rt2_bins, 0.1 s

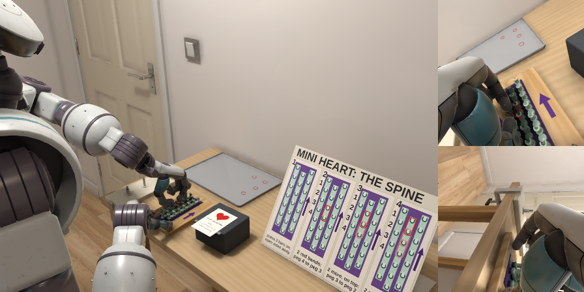R 463 191 29, 76 20 -62, -20 98 7, 43, tips 13 15 151, 21 103 153, 8 55 93. L 544 227 41, 1 -4 -100, -98 -22 0, 2, tips 24 -42 133, 27 -76 135, 9 -54 93. Camera 20 -893 832, 48 76 -44, 83 -55 -5

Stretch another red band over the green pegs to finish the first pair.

0 128 128 128 128 128 128 168 128 128 128 128 128 128 128 128 128 130 127 128 128 128 128 255 128 125 127 129 131 127 128 129 126
